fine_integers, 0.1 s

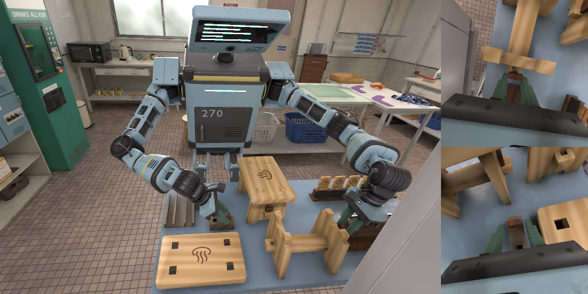R 479 -19 59, -1 65 -76, 100 0 -1, 44. L 607 342 130, 0 -26 -97, -100 0 0, 27. Base. Camera 1018 -111 676, -85 10 -51, 9 100 4
47921,-1876,5914,-18072,-18065,-6617,4361,60707,34153,13004,20871,-20816,2752,2676,0,0,0

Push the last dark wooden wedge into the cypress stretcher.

47953,-1750,5704,-18082,-18073,-6630,4361,60705,34143,13010,20876,-20801,2768,0,0,-2,-1
